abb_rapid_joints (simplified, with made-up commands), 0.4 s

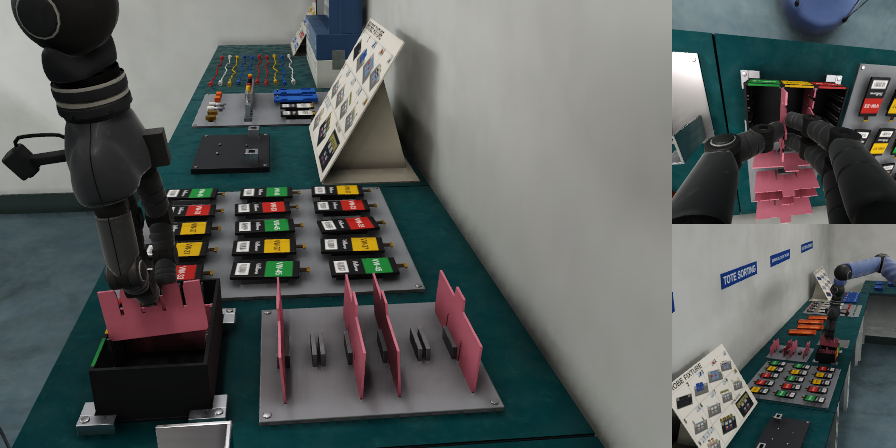R joints 131 77 -124 138 -79 7 71, 514 -410 116, 13 10 -99, 18 97 13, 0, tips 0 -10 175, 15 10 177, -15 10 177. Torso joints 592. Camera 535 -1007 416, 25 89 -39, 96 -27 0
MoveAbsJ [131.5,77.3,-124.0,138.0,-79.4,7.2,70.7], v10, fine, tool0;
g_MoveTo 0.0;
Set_thumb [0.0,-9.9,174.7];
Set_index [15.2,9.8,177.0];
Set_middle [-15.2,10.2,176.9];
Set_torso [591.8];

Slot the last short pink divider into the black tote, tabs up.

MoveAbsJ [132.7,75.9,-126.8,136.6,-78.7,9.2,70.3], v30, fine, tool0;
Set_thumb [0.0,0.9,169.8];
Set_index [15.2,1.6,173.8];
Set_middle [-15.2,2.2,173.8];
